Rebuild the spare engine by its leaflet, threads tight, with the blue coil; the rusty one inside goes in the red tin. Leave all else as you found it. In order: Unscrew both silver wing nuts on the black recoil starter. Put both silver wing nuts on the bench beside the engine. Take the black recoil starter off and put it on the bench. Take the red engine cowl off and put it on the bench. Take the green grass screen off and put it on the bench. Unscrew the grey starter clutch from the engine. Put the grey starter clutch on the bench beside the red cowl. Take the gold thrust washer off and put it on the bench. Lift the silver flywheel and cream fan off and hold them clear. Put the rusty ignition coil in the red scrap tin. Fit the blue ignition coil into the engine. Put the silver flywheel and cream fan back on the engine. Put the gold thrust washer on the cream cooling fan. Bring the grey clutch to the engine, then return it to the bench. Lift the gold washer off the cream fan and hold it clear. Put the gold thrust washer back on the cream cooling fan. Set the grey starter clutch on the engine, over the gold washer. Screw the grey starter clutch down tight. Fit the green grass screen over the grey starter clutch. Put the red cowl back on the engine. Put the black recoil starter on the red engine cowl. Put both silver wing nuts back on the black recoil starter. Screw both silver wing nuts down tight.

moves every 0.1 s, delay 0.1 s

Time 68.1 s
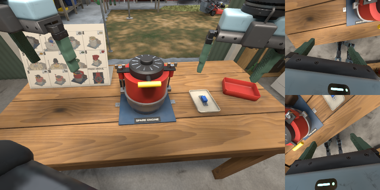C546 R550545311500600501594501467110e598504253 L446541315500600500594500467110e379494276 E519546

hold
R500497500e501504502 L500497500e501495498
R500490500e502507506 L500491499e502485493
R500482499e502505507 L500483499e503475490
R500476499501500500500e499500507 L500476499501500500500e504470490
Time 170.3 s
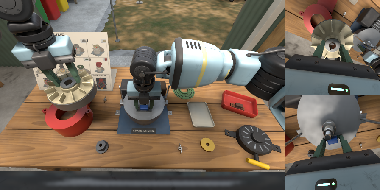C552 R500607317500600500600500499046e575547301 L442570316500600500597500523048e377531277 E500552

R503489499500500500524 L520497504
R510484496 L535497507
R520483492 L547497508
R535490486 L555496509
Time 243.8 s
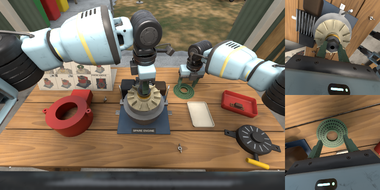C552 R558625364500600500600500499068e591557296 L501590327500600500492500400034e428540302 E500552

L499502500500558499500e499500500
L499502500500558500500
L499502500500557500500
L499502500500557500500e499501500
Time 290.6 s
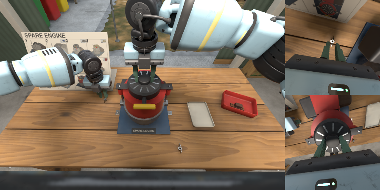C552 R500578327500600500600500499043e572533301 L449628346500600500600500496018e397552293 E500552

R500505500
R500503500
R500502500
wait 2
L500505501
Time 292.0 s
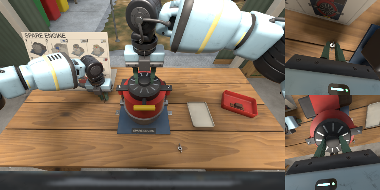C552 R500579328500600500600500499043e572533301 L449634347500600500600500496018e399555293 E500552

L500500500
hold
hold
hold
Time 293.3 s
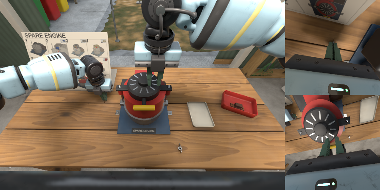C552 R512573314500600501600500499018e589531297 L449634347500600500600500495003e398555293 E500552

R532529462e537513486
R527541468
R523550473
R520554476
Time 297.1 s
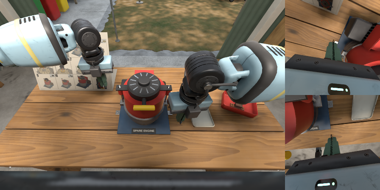C552 R531597302500600500599500513003e608544288 L459597340500600501600500508003e397538293 E500552

R489454535501492500500 L527455482499491500500
R489460537500492500500 L531463480500490500500
R488475538500491500500 L531479480500489500500
R488488536500491500500 L529492481500490500500
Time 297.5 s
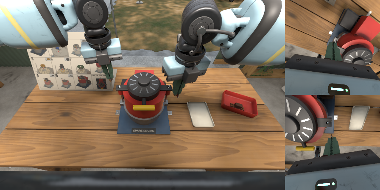C552 R526577320500600500596500527003e598533294 L472579331500600500597500524003e404527295 E500552

R492500525500494500500 L519502487499493500500
R496506514501497500500 L510506494500496499500
R499507505 L503506498
R499503501 L501503500500500500500
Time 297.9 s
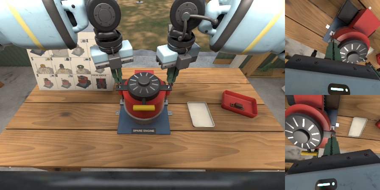C552 R524578327500600500594500533003e593534296 L478580327500600500595500531003e407528296 E500552

R500501500
R500501500 L500501500
hold
hold
hold
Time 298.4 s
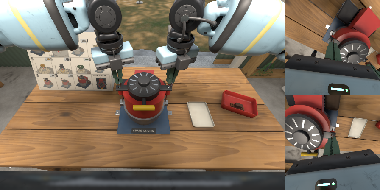C552 R523578327500600500595500533003e593534296 L478581328500600500595500531003e407528296 E500552

R500501500 L499501500
R500503499 L499503500
R500505499 L500505500
R500505500 L500506500
R500505500 L500506500
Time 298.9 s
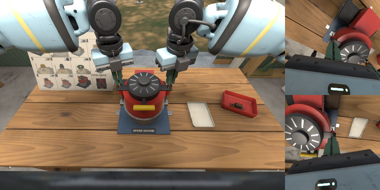C552 R523580327500600500595500533003e593535296 L478583328500600500595500531003e407529296 E500552

R500505500 L500506500
R500505500 L500505500
R500507499
L501502499
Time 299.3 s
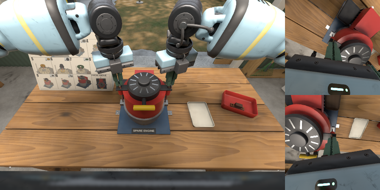C552 R523582327500600500595500533003e593536296 L478584328500600500595500531003e406530296 E500552

R500503499
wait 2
R500503499500510500500e501497500 L501502499500511500500e500500499
R500503499500522500500 L501502499500523500500
R500503499500532500500 L501502499500532500500
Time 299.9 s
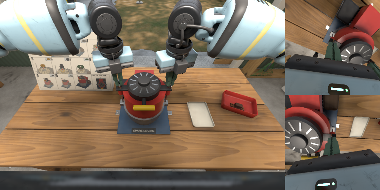C552 R523582327500600500598500518003e593535296 L478584328500600500599500515003e407530297 E500552

R500503499500537500500 L501502499500537500500e499503500
R500503499500535500500 L500502499500535500500
R500503499500528500529 L500502499500528500529
R500503499500516500500 L500502499500516500500
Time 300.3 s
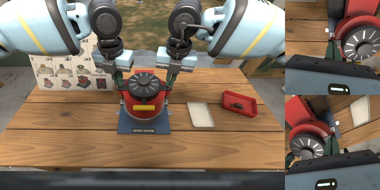C552 R523582327500600500595500470010e593535296 L478584328500600500595500468012e406531297 E500552

R500501500500506500500 L500502500500506500500
hold
hold
L500499500
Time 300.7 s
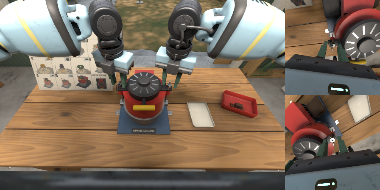C552 R523583327500600500594500465032e594535296 L478585328500600500593500463032e407531297 E500552

hold
hold
hold
R505499506500499500500 L494499493500499500500
R511499512500498500500 L489498488500498500500
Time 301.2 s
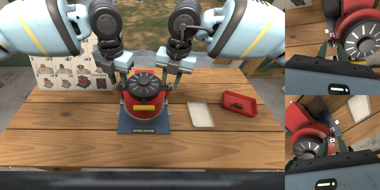C552 R523583327500600500594500465032e593535296 L478585328500600500593500463032e407531297 E500552

R515499509500497500500 L485498491500497500500e483495492
R517500503500497500500 L483500497500497500500
R517500496500497500500 L484500504500497500500
R516501491500497499500 L485501509500497500500
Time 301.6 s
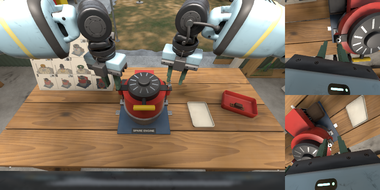C552 R530582330499600500595501469033e599535293 L471584324500600500594500467033e399530293 E500552

R509501486500497499500 L492500514500497500500
R500500483500497500500 L499500517500497500500
R495500482500497500500 L505500518500497500500
R493500483499497500500 L507500518500496501500
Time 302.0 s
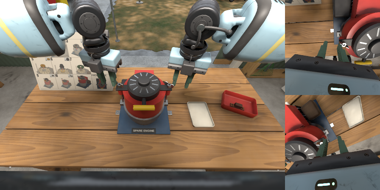C552 R533582325500600501596500473032e602536292 L469584329500600500595499470032e399531294 E500552

R488500489499497500500 L512501511500497501500
R484500496500497500500e488496506 L516501503501497500500
R483500503500497500500 L517501497501497499500
R484500508500497500500 L515500491500497499500
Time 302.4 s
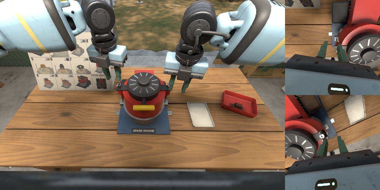C552 R528582321500600500597500477031e600535293 L473584334499600500597500475032e405531296 E500552

R491500514500497500500 L509500485500497500500
R498500518500497500500 L502500482500497500500
R503501520500497501500 L497500481500497500500e491496496
R506501519500497501500 L494500481
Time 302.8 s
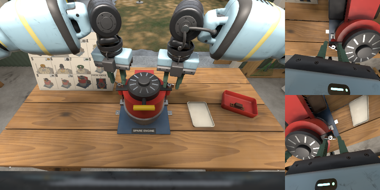C552 R524582325501600500598499481032e594535295 L477584329500600500598500479032e406531297 E500552

R512500513501498500500 L489500487499498500500
R516500506501498499500 L485500494500497500500
R517500500500497500500 L483500501500497500500
R516500494500497500500 L483500506500497500500
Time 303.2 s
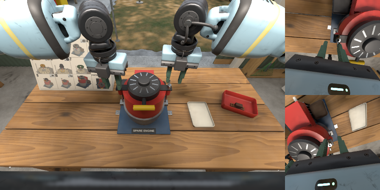C552 R529582331500600500599500486033e597535294 L472584323500600501599500483033e399530293 E500552

R511500488500497499500 L489500513500497500500
R504500483500497499500 L496500517500497500500
R499500481500497500500 L502500519500497501500
R496501482499497500500 L504500519500496501500
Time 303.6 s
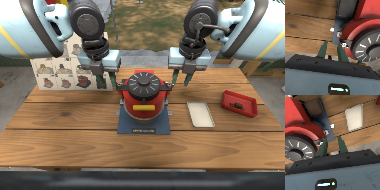C552 R533582327500600501599500489032e601535292 L469584327501600500599499487032e398531293 E500552

R490501487499497500500 L510501513500497500500
R485500494500497500500 L514501506500497500500
R483500500500497500500 L517500500500497500500e514496505
R483500505500497500500 L517500494501497499500
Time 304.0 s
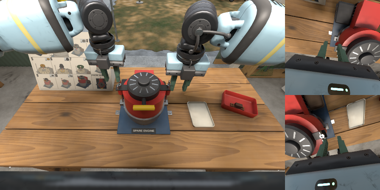C552 R529583321501600501600499494032e599535293 L473584333499600499600501493032e406530296 E500552

R488500512500497501500 L512500487501497499500
R495500517500497501500 L504500482500497500500
R500500520500497500500 L500500481500497500500
R502500520500497500500 L498500481500497500500
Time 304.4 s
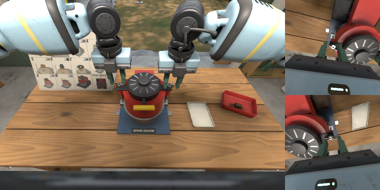C552 R525583327500600500600500499032e594536296 L477585327500600500600500497032e405530296 E500552

R508500515500497500500 L492500486499497500500
R514500509501497500500 L486500491499498500500
R518500503501498500500 L482500498500497500500
R518500497500498500500e515497493 L483500503500497500500
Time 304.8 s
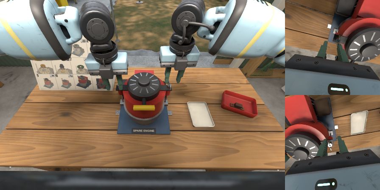C552 R528583332500600500600500504033e596536294 L473585322500600500600500501033e399531294 E500552

R513500489500497500500 L488500511500497500500
R507500484500497499500 L493501516500497501500e501496500
R502500482500497499500 L498500519500497501500e507496503
R499500481499497500500 L501500519500497500500
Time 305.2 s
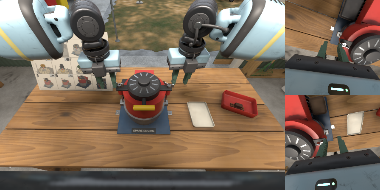C552 R533583328500600501600500507032e601535292 L468585327500600500600500505032e399530293 E500552

R493500485499497500500 L507500515500497500500
R487501491500497500500 L514500509500497500500
R482501497500497500500 L517500503501497500500
R482501502499497500500 L518500497501497500500
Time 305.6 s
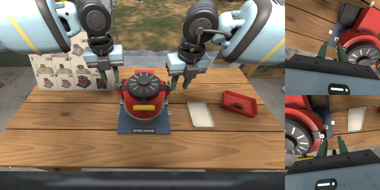C552 R530583322500600501599499511032e599535293 L472584332500600499600500510032e404530296 E500552

R486500510499497500500 L513500490500497500500
R492500516500497500500 L508500484500497499500
R496500519501497501500 L504500480500497499500
R499500520501497501500 L501500480500498500500
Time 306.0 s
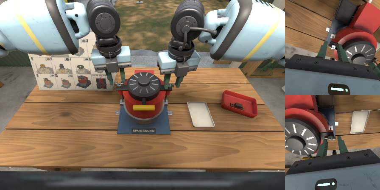C552 R525583327501600500599499516032e594536296 L477584327500600500599500515032e405530296 E500552

R506500516500497500500 L494500484500498500500
R512500511500497500500 L487500489500497500500
R516500506500497500500 L483501495499497500500
R518500500 L483501501499497500500e486499493
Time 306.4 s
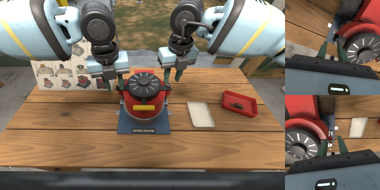C552 R527583333500600500598500521033e595536295 L474584321500600501598500518033e400530294 E500552

R515500492500498499500 L486500508500497501500e493497496
R510500485500497500500 L491500515500497501500e499497499
R505500482500496500500 L495500518500497500500e502500501
R502500482500497500500 L497500519500497500500
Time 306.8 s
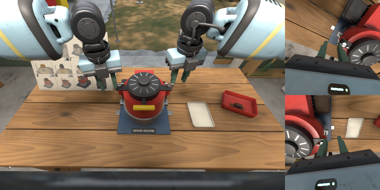C552 R533583329500600500597500524032e601536292 L469585325500600500597500522032e398529293 E500552

R495500485500497500500 L504501515500497500500
R488500489500497500500 L512501511500497500500
R483500494500497500500 L517500506500497500500
R482500500499497500500 L518500501501497500500
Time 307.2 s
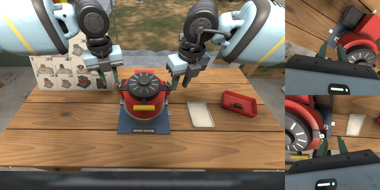C552 R530583323500600501596500529032e599536293 L471585331500600499596500527032e403530295 E500552

R485500508499497500500 L515500492501497500500
R489500513500497500500 L510500486500497500500
R493500510 L507499490
R495500504e497496501 L506499496
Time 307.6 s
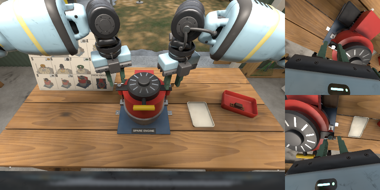C552 R524583327501600500594499533032e594536296 L477585328499600500595501531032e406530296 E500552

R498500500
hold
hold
R500500500500500500468 L500500500500500500468
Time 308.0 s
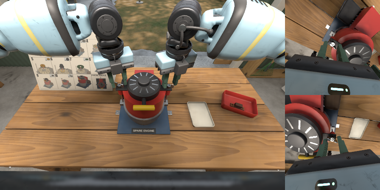C552 R523583327500600500594500533032e593535296 L478585327500600500595500531032e407530297 E500552

hold
hold
hold
hold
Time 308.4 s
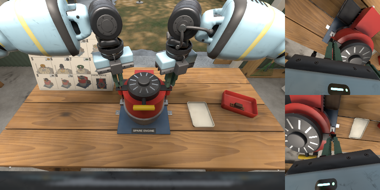C552 R523583327500600500594500533004e593535296 L478585327500600500595500531004e407530297 E500552

hold
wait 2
R500500500500505500500 L500500500500505500500
R500500500500510500500 L500500500500510499500
R500500500500515500500 L500500500500514499500
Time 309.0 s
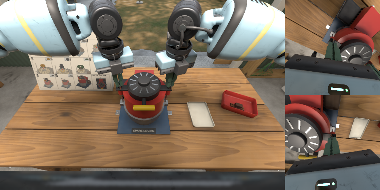C552 R523583327500600500596500529003e593535296 L478585327500600500596500526003e406530297 E500552

R500500500500518500500 L500500500500518500500
R500500500500519500500 L500500500500519500500e501498500
R500500500500518500500 L500500500500518500500
R500500500500512500500 L500500500500512500500
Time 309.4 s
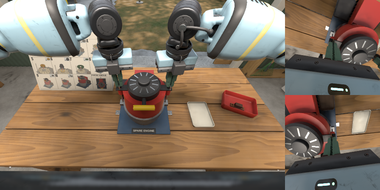C552 R523583327500600500600500505003e593535296 L478585327500600500600500503003e406530297 E500552

L500500500500506500500
R500500500500503500500
R500500500500503500500 L500500500500503500500
hold
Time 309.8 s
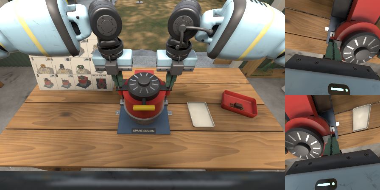C552 R523583327500600500600500498003e593535296 L478585327500600500600500496003e406530297 E500552

R500500500500503500500
hold
L500500500500502500500
hold
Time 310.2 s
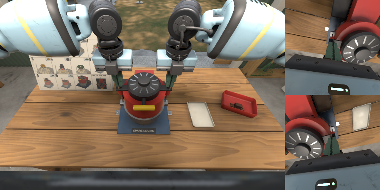C552 R523583327500600500600500497003e593535296 L478585327500600500600500495003e406530297 E500552

hold
R500500500500502500515 L500500500500502500515
hold
hold
hold
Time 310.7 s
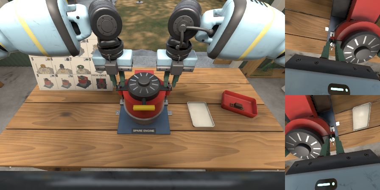C552 R523583327500600500600500495018e594535296 L478585327500600500600500493018e406530297 E500552

R500497500 L500497500
R500491500 L500491500
R502482499 L498482499
R506473496 L494473497
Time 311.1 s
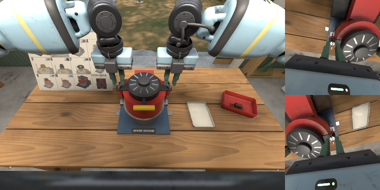C552 R524580327500600500600500495018e593535296 L478582327500600500600500493018e407530297 E500552

R515468491500500500540 L485468492500500500540
R527470485500500500540 L472469485500500500540
R535473480500500500539 L464473480500500500539e465487480
R539475477e519495487 L460476478e463489476
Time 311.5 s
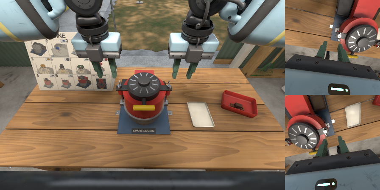C552 R532568322500600500600500495042e599529292 L469569323500600500600500493042e400524293 E500552

R535480480e530488478 L464480481e470493479
R526488486e524481478 L474487487e477497483
R515492492e513486486 L486493492
Re504494495 L495497497
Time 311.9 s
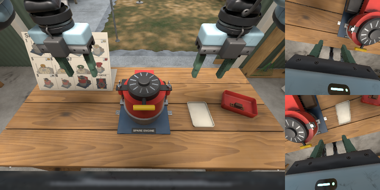C552 R546560314500600500600500495060e613523282 L455561316500600500600500493060e386521283 E500552

hold
L500500501
R500500500
hold
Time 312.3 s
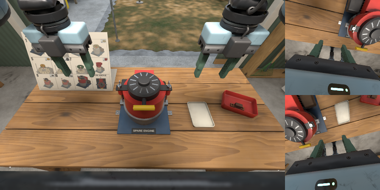C552 R546559314500600500600500495060e613522281 L455561316500600500600500493060e386520283 E500552

hold
hold
hold
hold
